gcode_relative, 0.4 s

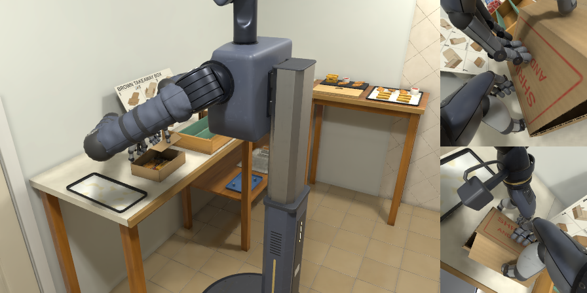R 419 -3 992, -29 -2 -96, 95 5 -30, 54, tips 14 13 124, 21 81 125, 4 82 125, -12 82 121, -28 84 109. L 524 27 905, 1 0 -100, -12 99 0, 60, tips 15 -9 124, 21 -84 125, 4 -84 125, -12 -85 122, -28 -87 109. Base. Camera -469 1006 1591, 47 -77 -43, -86 -51 -2

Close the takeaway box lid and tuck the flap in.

T1 G91 G1 X4.4 Y1.0 Z-22.7 A0.6 B-10.9 C0.1 S54.2
T1 M100 (thumb) 0.8 -1.1 1.0
T2 G91 G1 X0.0 Y0.0 Z0.0 A0.0 B0.0 C0.0 S60.5
